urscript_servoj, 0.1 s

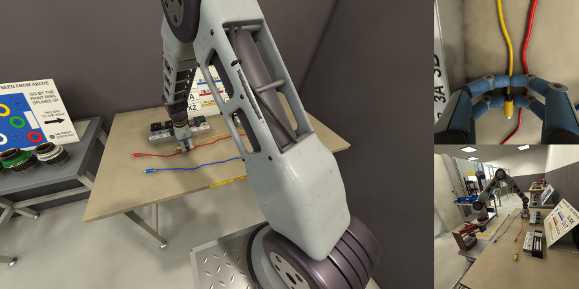R joints -18 41 104 0 36 -172, 806 169 -2, -1 -1 -100, -98 -17 1, 0, tips 18 -2 129, 18 11 129, -18 15 128, -18 -10 128. Torso joints 420. Base. Head -17 46. Camera 284 166 532, 67 -21 -72, -30 -95 0
servoj([-0.3107, 0.7137, 1.8147, -0.0068, 0.6202, -2.9991])
rq_move(255)
set_thumb([0.018, -0.002, 0.129])
set_index([0.018, 0.011, 0.129])
set_middle([-0.018, 0.015, 0.128])
set_ring([-0.018, -0.010, 0.128])
set_torso([0.420])
set_base([0.000, 0.000, 0.0000])
set_head([-0.3017, 0.7999])

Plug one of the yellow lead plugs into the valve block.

servoj([-0.3312, 0.6668, 1.8165, -0.0884, 0.6564, -2.9549])
set_thumb([0.018, 0.017, 0.112])
set_index([0.018, -0.020, 0.104])
set_middle([-0.018, -0.016, 0.105])
set_ring([-0.018, 0.019, 0.104])
set_head([-0.3031, 0.7995])
